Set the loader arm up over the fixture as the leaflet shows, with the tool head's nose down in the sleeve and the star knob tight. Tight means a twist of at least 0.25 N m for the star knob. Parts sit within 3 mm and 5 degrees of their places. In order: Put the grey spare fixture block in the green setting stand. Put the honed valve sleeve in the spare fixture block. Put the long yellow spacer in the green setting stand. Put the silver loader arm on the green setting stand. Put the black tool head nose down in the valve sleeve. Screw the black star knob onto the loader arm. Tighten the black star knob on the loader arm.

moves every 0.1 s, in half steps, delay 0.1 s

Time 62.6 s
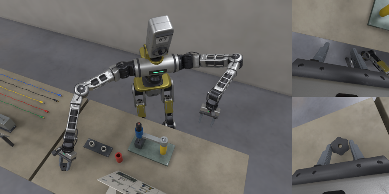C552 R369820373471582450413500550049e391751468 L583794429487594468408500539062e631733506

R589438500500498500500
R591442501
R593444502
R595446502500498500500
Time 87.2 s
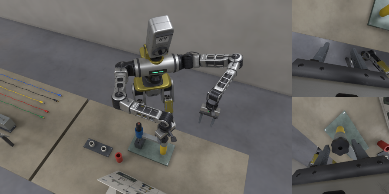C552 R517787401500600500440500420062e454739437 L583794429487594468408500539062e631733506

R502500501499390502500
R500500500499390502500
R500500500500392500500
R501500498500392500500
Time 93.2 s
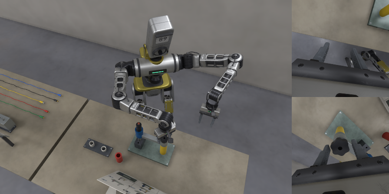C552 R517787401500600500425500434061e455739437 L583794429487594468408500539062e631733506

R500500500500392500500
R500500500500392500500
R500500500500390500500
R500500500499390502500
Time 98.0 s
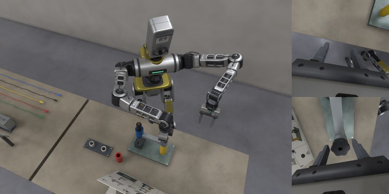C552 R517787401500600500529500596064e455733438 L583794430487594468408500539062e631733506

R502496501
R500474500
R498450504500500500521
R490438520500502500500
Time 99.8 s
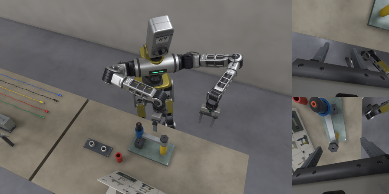C552 R508763416500600500534500594110e446705453 L583794429487594468408500539062e631733506

R500500500500500500500
hold
hold
hold
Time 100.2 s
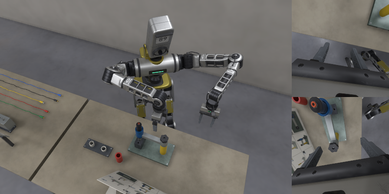C552 R508763416500600500534500594110e446705453 L583794429487594468408500539062e631733506

hold
hold
hold
hold
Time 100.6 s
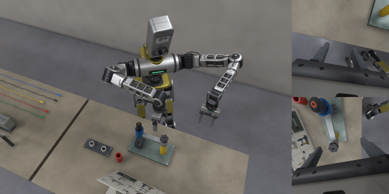C552 R508763416500600500534500594110e446705453 L583794429487594468408500539062e631733506

done
